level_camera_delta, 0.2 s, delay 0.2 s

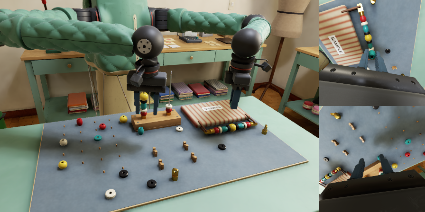R -26 355 625, 0 100 1, -100 0 6, 44. L 272 364 708, 1 100 -1, -13 0 -99, 19. Camera 500, 2 48 88, 100 -4 0

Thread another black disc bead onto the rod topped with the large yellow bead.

R510533427499500500500 L414443525500509501498
